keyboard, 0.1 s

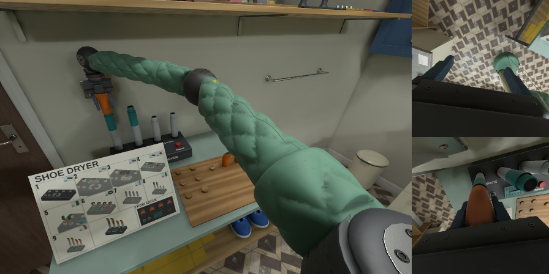R -468 334 774, 0 100 0, 90 0 44, 48. L -830 128 -110, 0 100 0, 81 0 58, 110. Base. Head -35 33. Camera 667, 0 54 84, 100 -1 0

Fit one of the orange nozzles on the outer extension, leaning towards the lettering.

R> f4 x9
